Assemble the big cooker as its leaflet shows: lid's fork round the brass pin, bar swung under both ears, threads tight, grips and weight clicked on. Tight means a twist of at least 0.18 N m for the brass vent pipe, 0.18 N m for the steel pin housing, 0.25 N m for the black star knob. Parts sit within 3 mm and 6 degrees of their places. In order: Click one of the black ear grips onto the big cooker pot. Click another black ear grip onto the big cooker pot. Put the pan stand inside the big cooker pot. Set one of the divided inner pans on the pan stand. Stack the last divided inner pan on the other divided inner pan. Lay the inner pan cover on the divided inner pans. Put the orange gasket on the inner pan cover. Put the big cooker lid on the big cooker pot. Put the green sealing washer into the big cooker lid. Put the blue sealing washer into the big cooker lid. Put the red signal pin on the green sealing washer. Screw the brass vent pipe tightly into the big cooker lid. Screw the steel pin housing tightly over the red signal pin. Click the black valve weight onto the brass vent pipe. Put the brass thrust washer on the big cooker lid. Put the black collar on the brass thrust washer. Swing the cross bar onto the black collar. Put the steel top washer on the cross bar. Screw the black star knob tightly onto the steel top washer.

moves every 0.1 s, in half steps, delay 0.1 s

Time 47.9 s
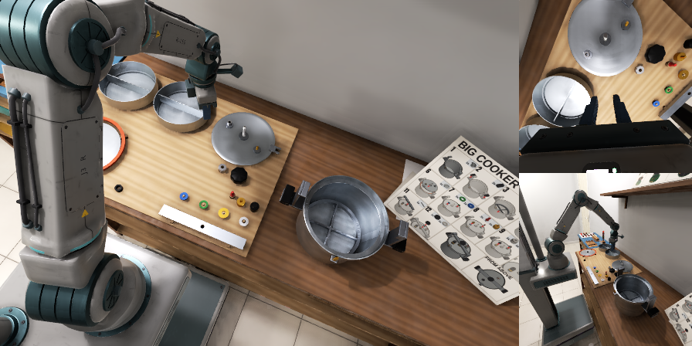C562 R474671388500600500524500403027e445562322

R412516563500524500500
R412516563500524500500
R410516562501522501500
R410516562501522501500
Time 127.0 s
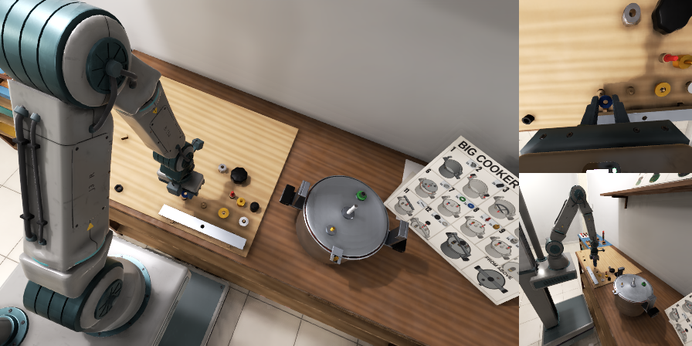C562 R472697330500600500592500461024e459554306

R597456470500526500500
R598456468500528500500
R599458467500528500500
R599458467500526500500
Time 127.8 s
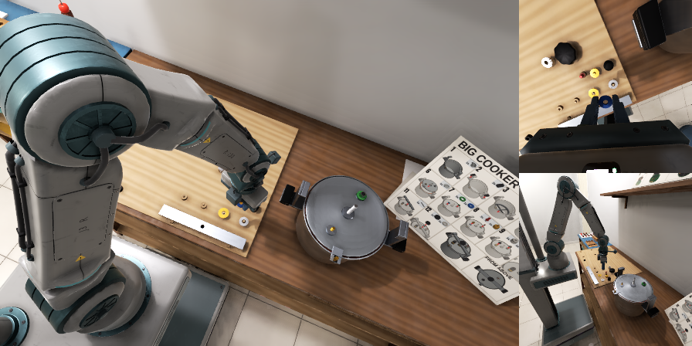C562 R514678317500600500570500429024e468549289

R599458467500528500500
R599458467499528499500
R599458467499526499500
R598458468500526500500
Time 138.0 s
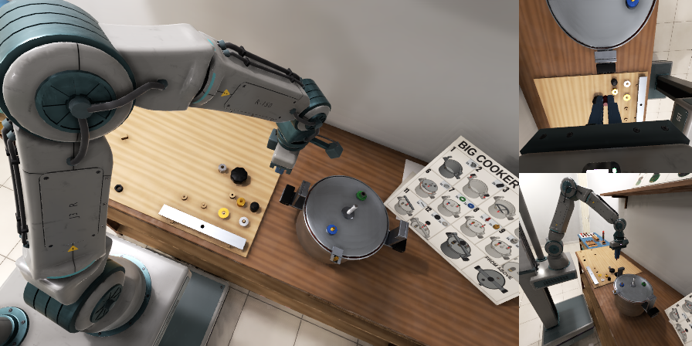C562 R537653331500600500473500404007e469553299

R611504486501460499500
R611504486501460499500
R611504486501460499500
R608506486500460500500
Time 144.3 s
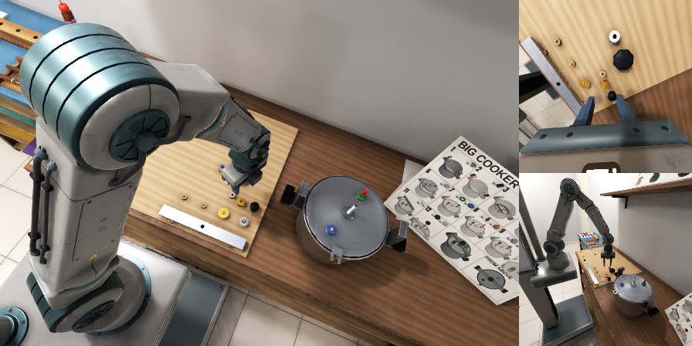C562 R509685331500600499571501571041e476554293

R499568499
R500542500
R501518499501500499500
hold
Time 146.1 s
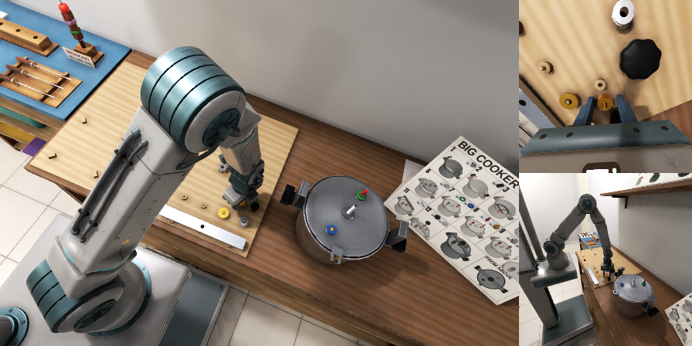C562 R509708330500600500571500571041e489567306

R499500499500500500460
hold
R500500500
hold
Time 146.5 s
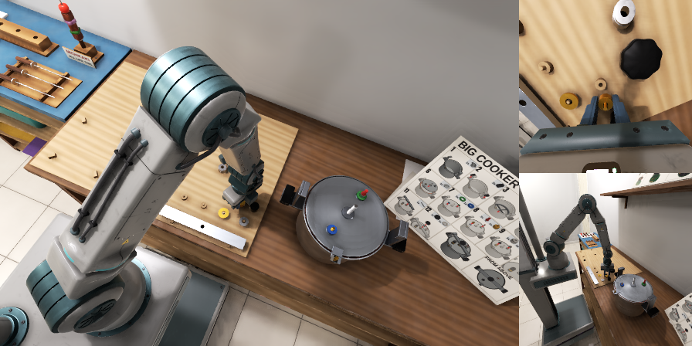C562 R509708330500600500571500571025e489567306

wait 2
R500476500
R500452500
R500428500
R500418500e454450455
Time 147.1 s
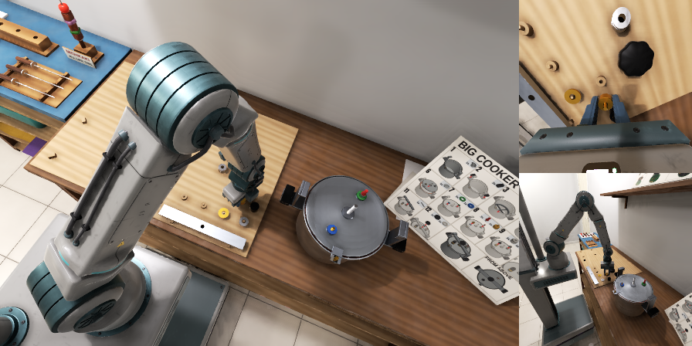C562 R509700330500600500571500571025e484561301

R500410500e449450452
R499410499e449454452
R500410500e449460452
R503412500
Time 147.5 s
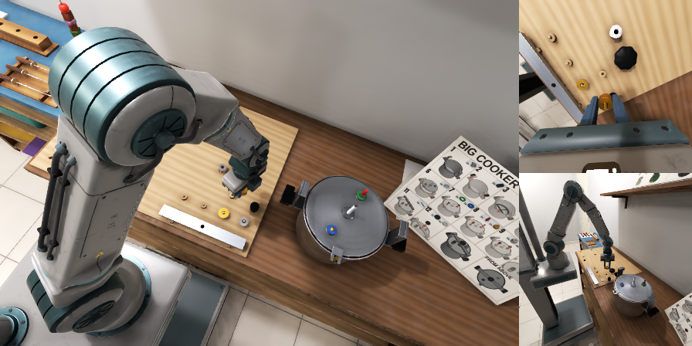C562 R509681330500600500571500571025e473551291

R512412495
R523416487500498500500
R545428476501486501500
R566442465499472501500
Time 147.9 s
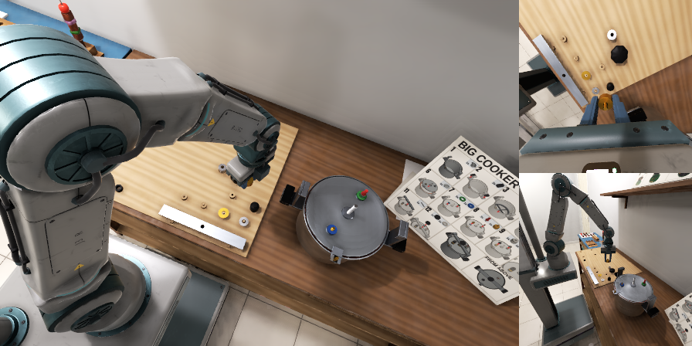C562 R514663327500600501568499574025e466546281

R584462456499464501500
R593478451500462500500
R595488450500464500500
R595490450500464500500
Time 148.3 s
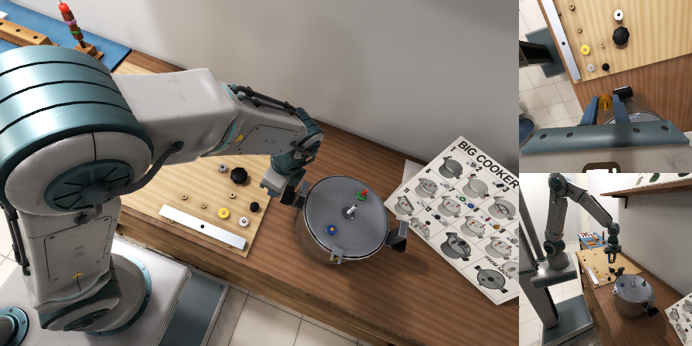C562 R533657317500600500546500589025e473548278

R595492450501464499500
R596492448501464499500
R592492450500466500500
R583494455500466500500
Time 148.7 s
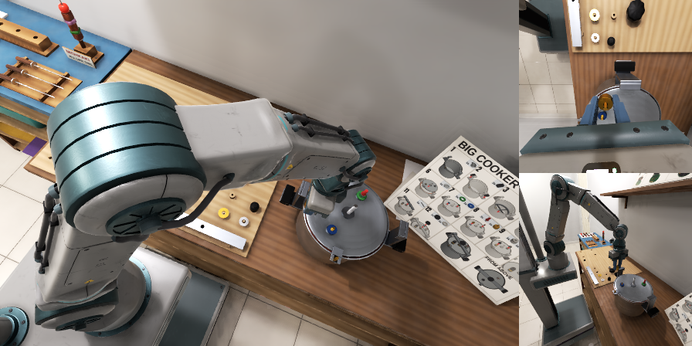C562 R553656307499600500522500598025e484552275

R570500464500470497500
R557504470500478497500
R536508481500488500500
R522510488500496500500
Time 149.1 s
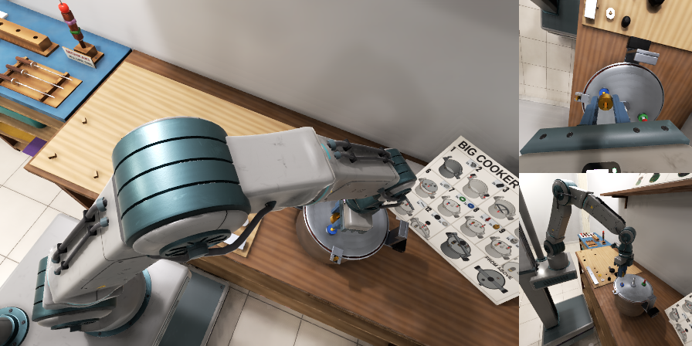C562 R565656300500600500506500600025e492557273

R509508495
hold
hold
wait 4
R500516500
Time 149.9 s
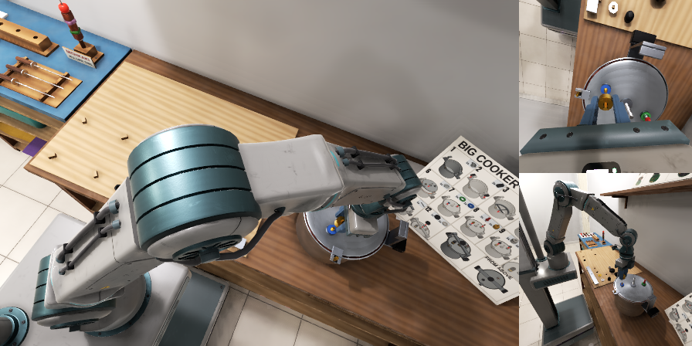C562 R566657300500600500505500600025e493558273

R499534501
R499544501
R499540501
R500528500
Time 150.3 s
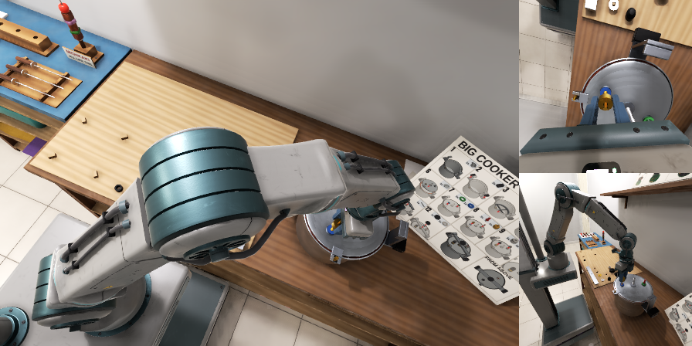C562 R566664300500600500505500600025e496560273

R500518500
R500508500
hold
hold
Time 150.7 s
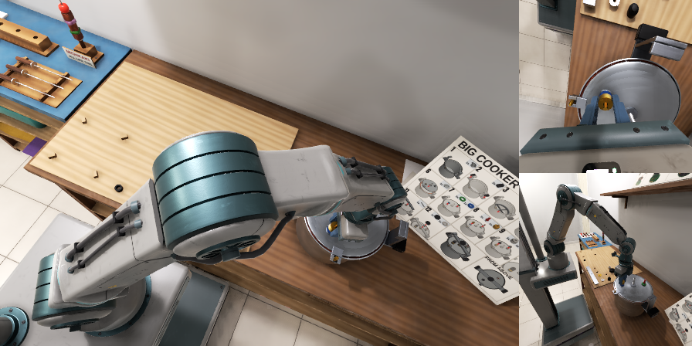C562 R566668300500600500505500600025e497561274

R500506500
R500512500
hold
hold
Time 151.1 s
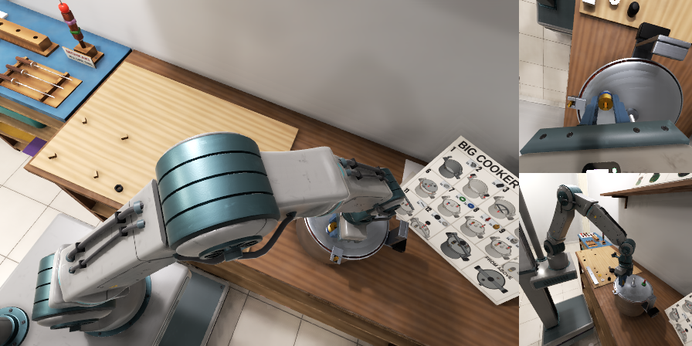C562 R566669300500600500505500600025e498561274

hold
R500502500500546500500
R501502501500592500500
R501502501500612500500
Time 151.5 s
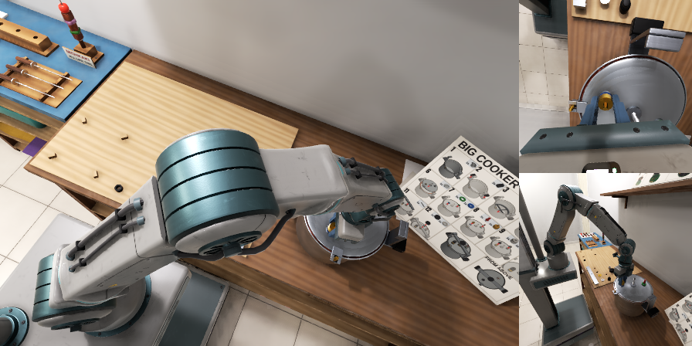C562 R566669300500600500536500593025e497561276

R500502500500614500500
R500502500500616500500
R500502500500614500500
R500502500499614501500
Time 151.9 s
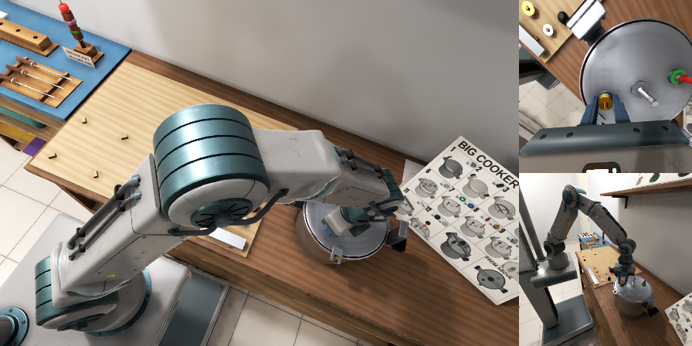C562 R566669300500600501593499536025e495561282

R500502500499614501500
R500502500499614501500e491506541
R500502500499614501500
R500502500499616501500
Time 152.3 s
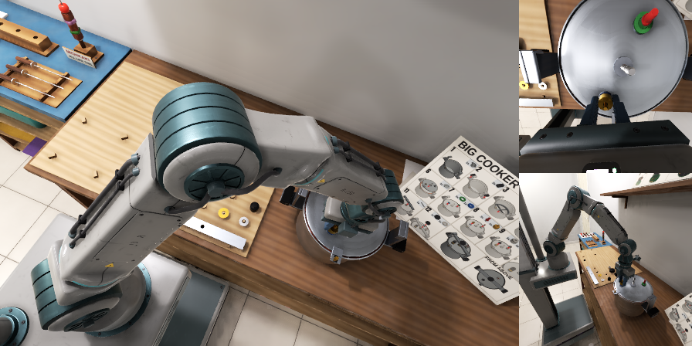C562 R567670300500600500590500456025e493562290

R500502500499616501500
R500502500499614501500
R500502500500614500500
R500502500500614500500
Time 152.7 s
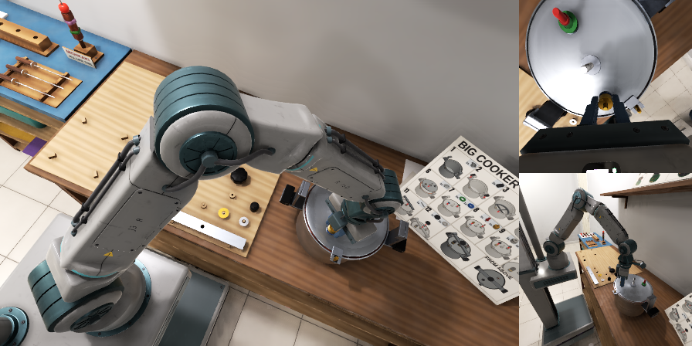C562 R567670300500600500527500404025e492564297

R500502500500614500500
R499502501499614501500
R499502501499614501500e491520543
R499502501500614500500
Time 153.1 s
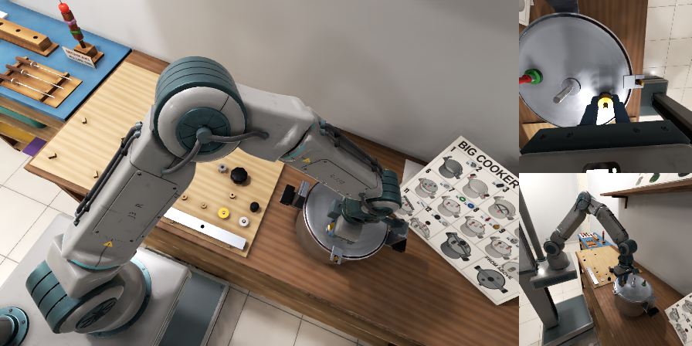C562 R567670300500600500447500415025e490567304

R499502501500614500500
R499502501499614501500
R500502500499614501500
R500502500500614500500
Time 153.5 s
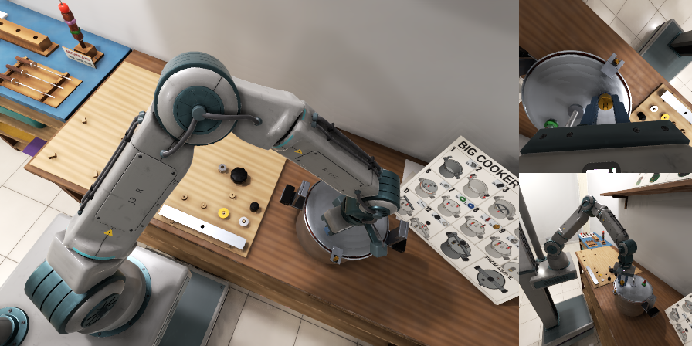C562 R566670300500600500402500482025e488572312

R500502500500616500500e495532542
R501502501499616501500
R501502501499614501500
R501502501500614500500
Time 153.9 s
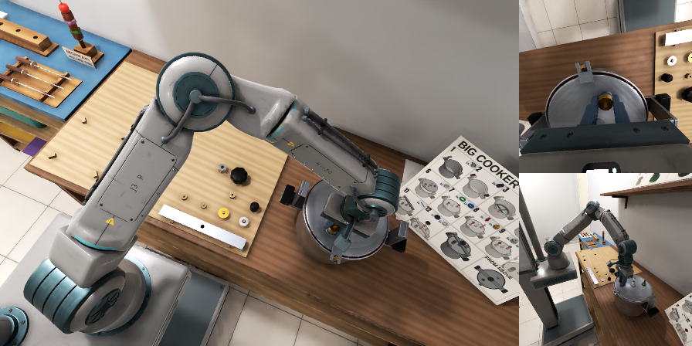C562 R566670300500600500420500561025e487578320

R501502501500614500500
R501500501500614500500
R501500501500608500500e500536530
R503500500500580500500
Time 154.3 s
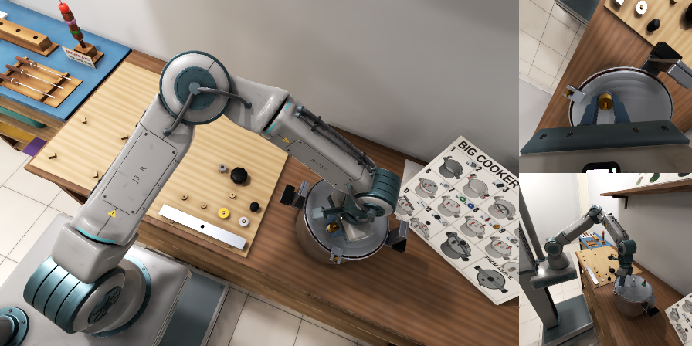C562 R566670300500600500490500599025e486585327

R503500500500548500500
R503500500500532500500
R503500500500528500500
R503500500500528500500
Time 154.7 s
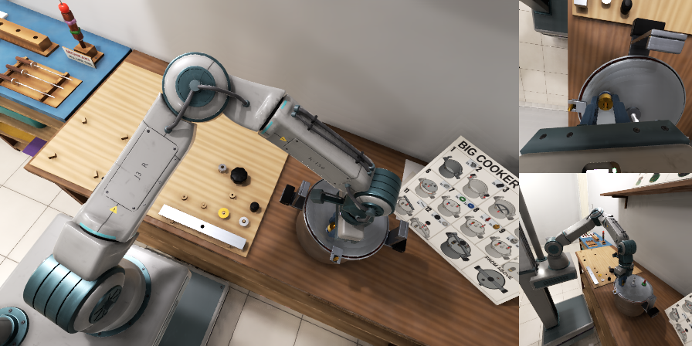C562 R566670300500600500519500598025e486587329

R501500499500528500500e502528517
R502502496500530500500e505572541
R501500499500526500500e508618557
R501500501500516500500e508596541
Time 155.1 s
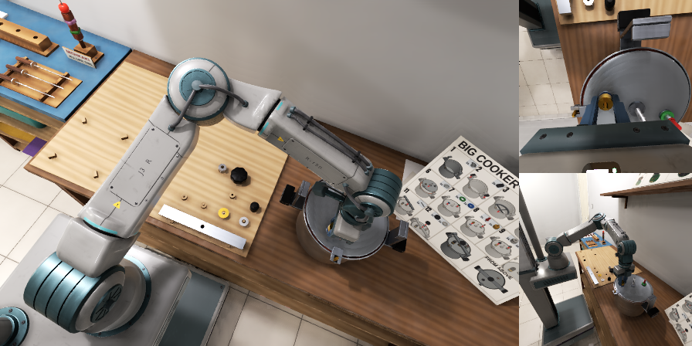C562 R566670300500600500539500592025e487601336

R501500501500504500515
R503500500500500500513
hold
hold
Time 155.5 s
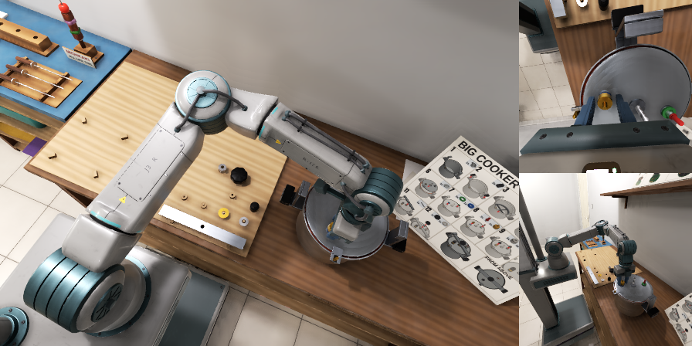C562 R566670300500600500541500591038e487606338

R499500499500492500500
R499498499500456500500e500492497
R500498500500416500500
R500498500500394500500e499474490
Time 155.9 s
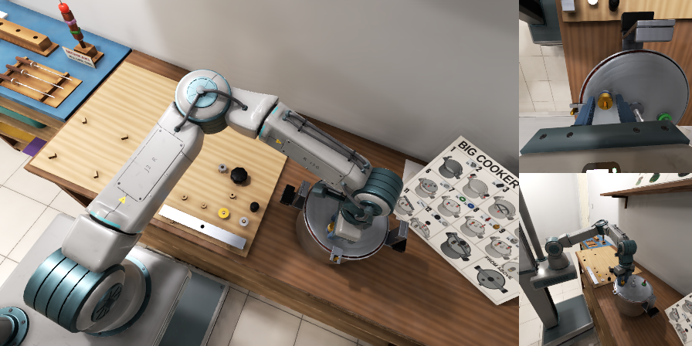C562 R566670300500600500512500599038e487604338

R500500500500390500500
R500500500501390499500e498472489
R500500500501390499500
R499500499500390500500
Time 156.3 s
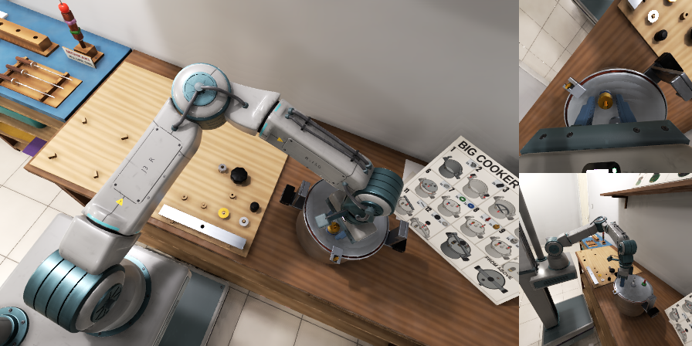C562 R566670300500600500437500578038e487598335

R499498499500390500500e499470484
R500498500500390500500
R500500500500390500500
R500500500500390500500e498470480
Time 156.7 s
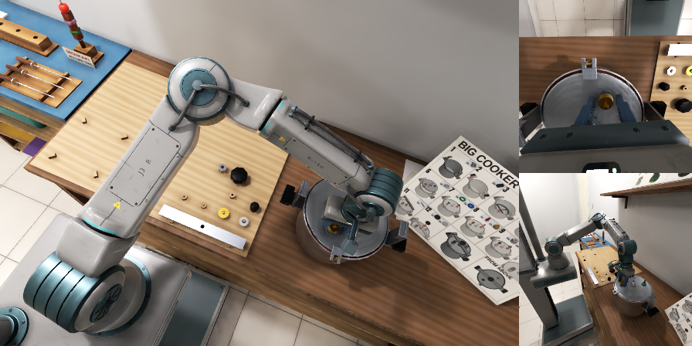C562 R566670300500600500400500509038e487591331

R500500500500390500500
R500500500500390500500e500470479
R500498500501390499500
R500500500501390499500e501468475
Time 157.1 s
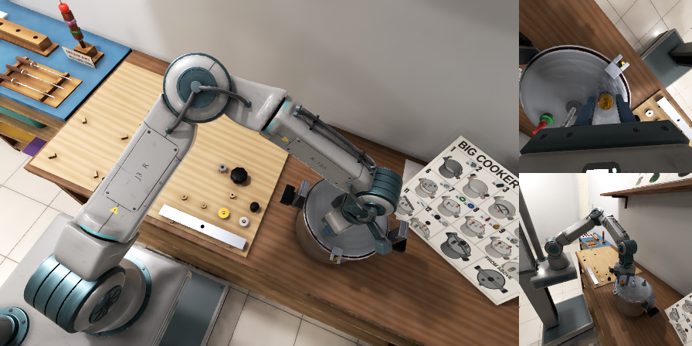C562 R566670300500600500424500435038e487584326

R500500500500390500500
R500500500500390500500
R499500499500390500500e502470469
R499500499500390500500
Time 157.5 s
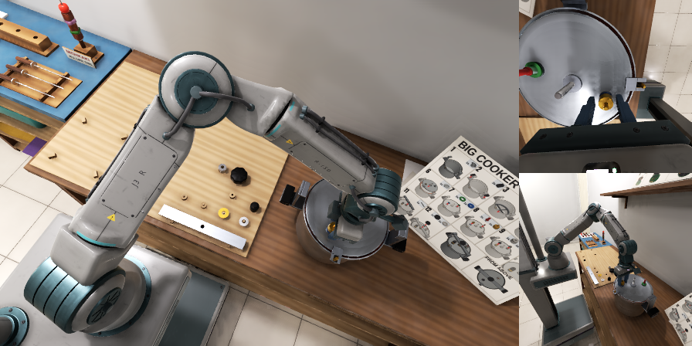C562 R566670300500600500494500400038e487578320

R499500501500390500500
R500498500500390500500e503472468
R501498499500390500500
R500500500500390500500
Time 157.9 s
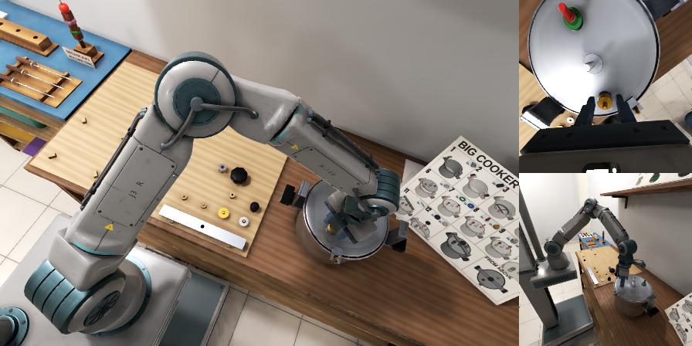C562 R566670300500600500568500427038e488572313

R500500500501390499500e505478466
R499500499501390499500
R499500501500390500500
R500500500500390500500
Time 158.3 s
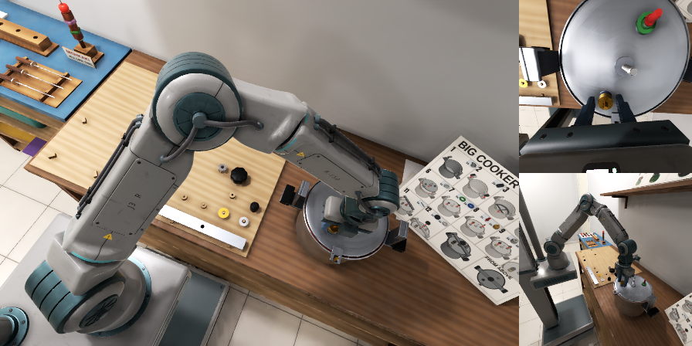C562 R566670300500600500600500498038e490567305

R500500500500390500500e507486466
R500500500500390500500
R500500500500390500500
R500498500501390499500
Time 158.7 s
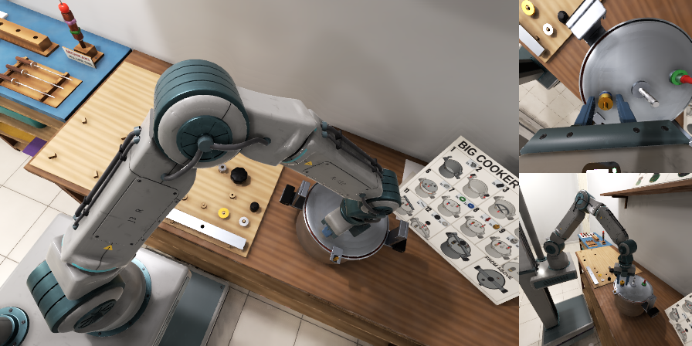C562 R566670300500600500571500570038e491565297

R500498500501394499500
R499500501500406500500
R500502500500420500500e514492453
R500502500500432500500e519490434
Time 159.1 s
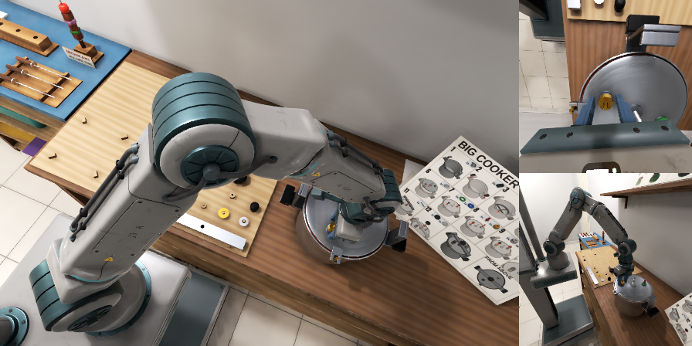C562 R566670300500600500510500600038e493562289

R500498497500456500500
R500498500500482500462
hold
R500500500
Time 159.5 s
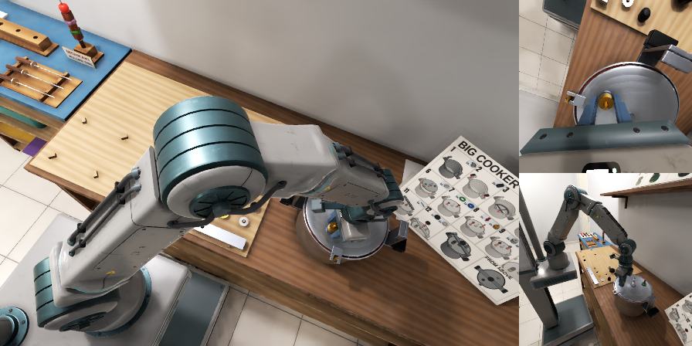C562 R566670300500600500489500599025e495561283

hold
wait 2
R500502500500546500500e503500489
R500502500500590500500
R500502500500608500500
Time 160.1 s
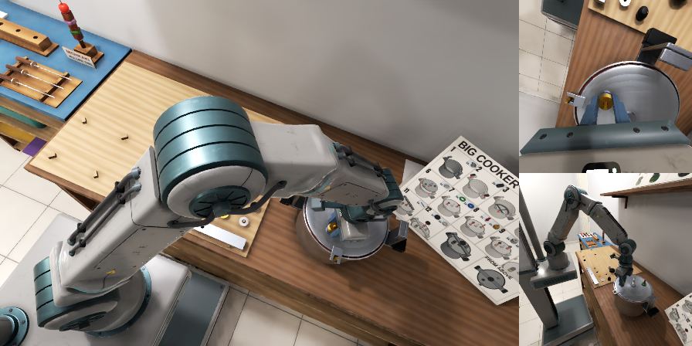C562 R566670300500600500511500599025e495561283

R500502500500610500500
R500502500500612500500
R500502500500610500500
R500502500500610500500
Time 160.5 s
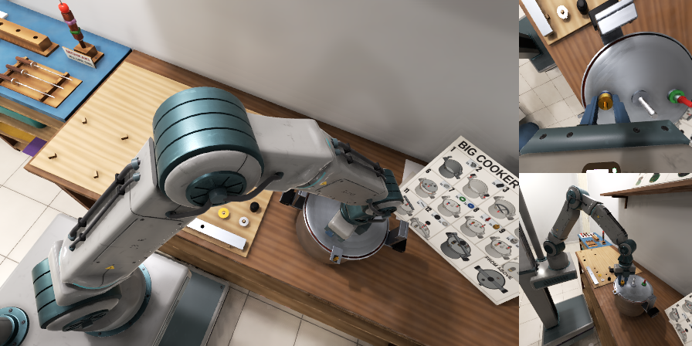C562 R566670300500600500579500561025e494562288

R500502500500610500500e491508538
R500502500500610500500
R500502500499610501500
R500502500499610501500
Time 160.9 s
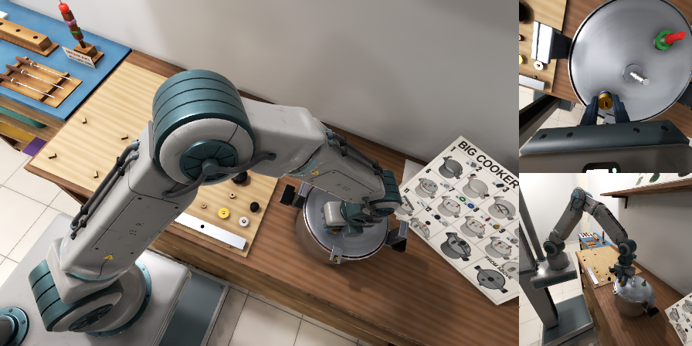C562 R566670300500600501599500486025e492564296

R500502500499610501500
R500502500499610501500e494516541
R500502500500610500500
R500502500500610500500
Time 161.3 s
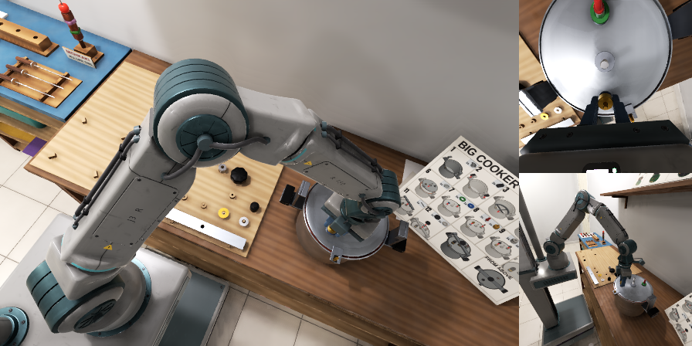C562 R566670300500600500559500419025e490566303

R500502500499610501500
R500502500499610501500e494524541
R500502500499610501500
R501502499500610500500
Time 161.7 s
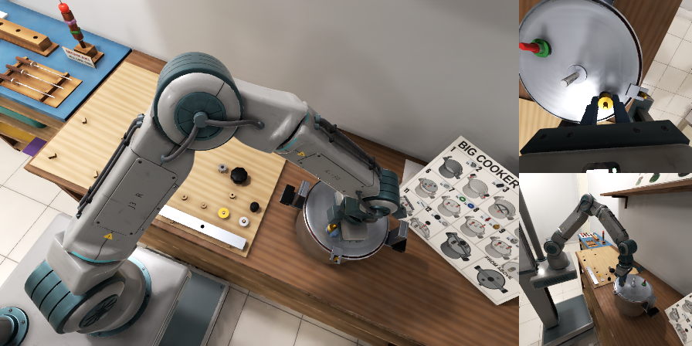C562 R566670300500600500483500401025e489571311

R501502499500610500500
R501502499499610501500e494532541
R500502500499610501500
R500502500497610500500
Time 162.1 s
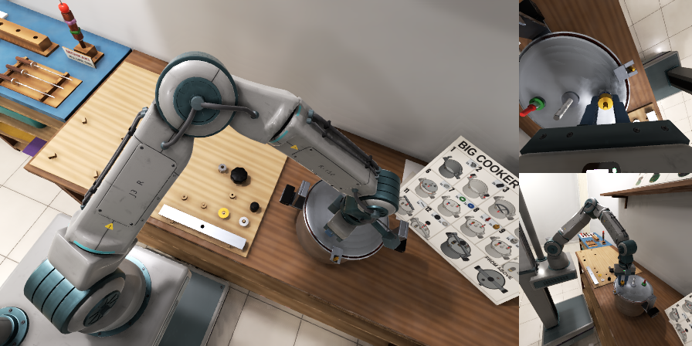C562 R566670300500600501418500443025e488576318

R500502500499610501500
R500502500499610501500e498536534
R500502500499610501500
R501502499499610501500
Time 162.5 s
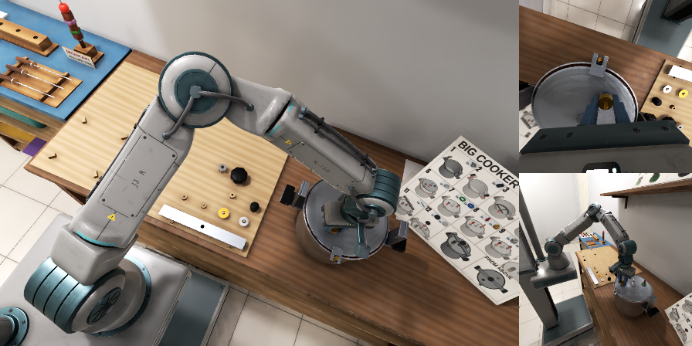C562 R566670300500600500402500520025e487583325

R501502499500610500500e501536528
R501502499500610500500
R501502499500612500500
R501502499500612500500e501542526
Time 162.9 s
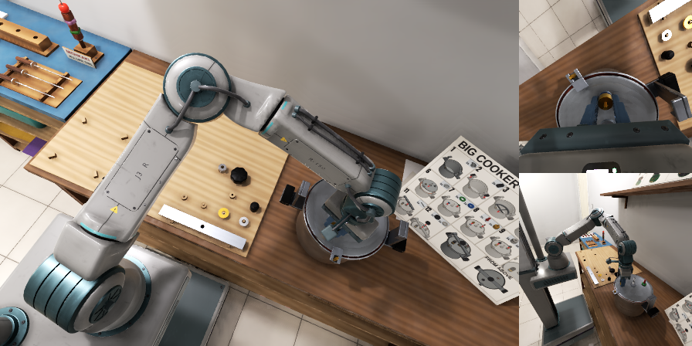C562 R566670300500600500446500584025e486590330

R500500500500606500500e500548530
R500500500501584501500
R500500500501562501500
R500500500500550500500
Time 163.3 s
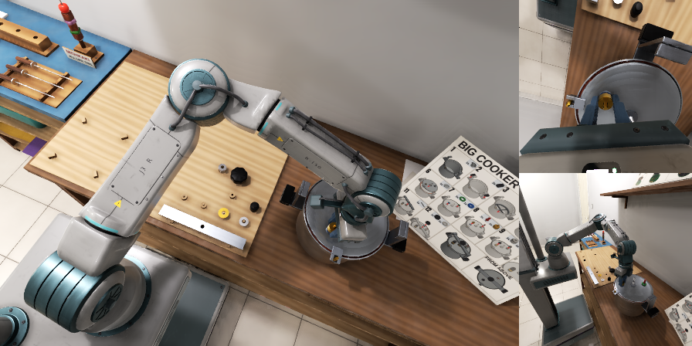C562 R566670300500600500511500599025e486597334

R501502499500548500500e503538516
R501500499500538500500e506568527
R501500501500520500500
R501500501500506500515
